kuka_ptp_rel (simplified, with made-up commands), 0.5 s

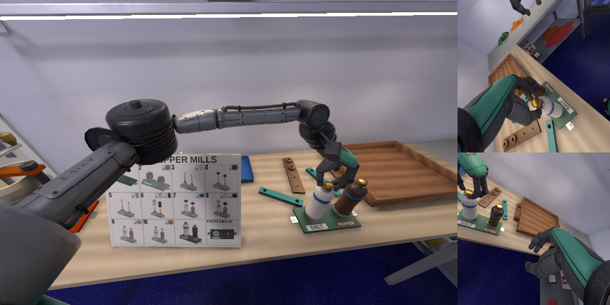R joints 103 116 -76 127 92 -73 13, 342 -444 271, 0 0 -100, 100 -1 0, 28, tips 15 25 125, 24 68 125, 7 68 125, -10 40 66, -22 39 60. L joints 98 6 -91 76 104 -54 -17, 462 -182 180, -1 0 -100, -11 99 0, 24, tips 14 -27 124, 24 -66 125, 6 -67 125, -10 -43 55, -22 -42 51. Torso joints 290. Base. Camera 122 20 509, 78 19 -60, 22 -98 -2

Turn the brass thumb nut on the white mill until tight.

R: PTP_REL {A1 0.10, A2 -0.04, A3 0.24, A4 0.01, A5 0.11, A6 -0.24, A7 0.05}
R: GRIP(27.2)
L: PTP_REL {A1 8.46, A2 -3.60, A3 -6.93, A4 11.64, A5 -31.95, A6 -9.22, A7 75.75}
L: GRIP(27.0)
L: SET_index({index_x 0.2, index_y -1.0, index_z 0.0})
L: SET_ring({ring_x 0.2, ring_y 1.7, ring_z 5.9})
L: SET_little({little_x 0.6, little_y 2.5, little_z 7.2})
SET_torso({t1 -1.2})
